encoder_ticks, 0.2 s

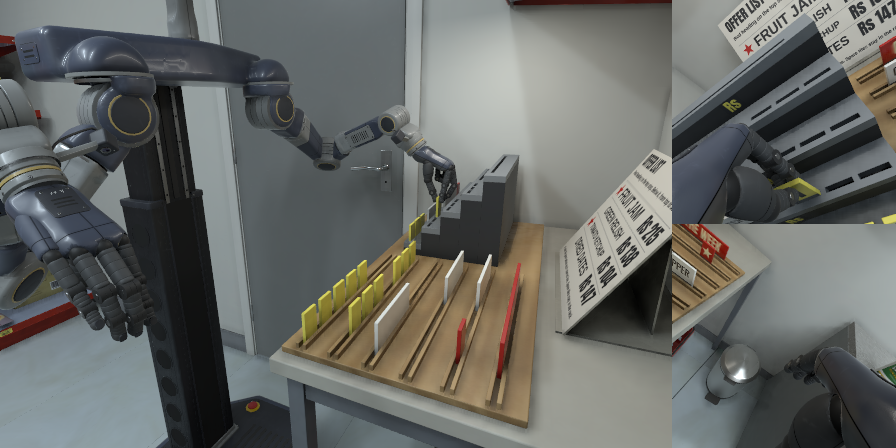R joints 105 45 -52 121 65 -101 -10, 320 -422 176, 0 0 -100, 100 0 0, 96, tips 15 -12 123, 21 106 124, 4 106 125, -13 107 122, -28 104 102. L joints 82 61 -77 107 49 -72 25, 489 374 138, 7 -1 -100, -99 -15 -7, 1, tips 14 -38 125, 25 -52 126, 6 -56 125, -10 -43 56, -22 -42 50. Torso joints 616. Base. Camera 729 -638 378, -46 84 -29, 88 47 -3
3240,2558,1452,3427,2785,897,1929,96,15,-12,123,21,106,124,4,106,125,-13,107,122,-28,104,102,2984,2748,1177,3263,2601,1231,2336,1,14,-38,125,25,-52,126,6,-56,125,-10,-43,56,-22,-42,50,616,0,0,2048

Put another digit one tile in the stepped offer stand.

3241,2558,1452,3427,2785,897,1929,96,15,-12,123,21,106,124,4,106,125,-13,107,122,-28,104,102,2989,2746,1163,3261,2597,1244,2339,0,19,-54,119,22,-43,124,6,-50,123,-10,-43,56,-21,-41,51,616,0,0,2048
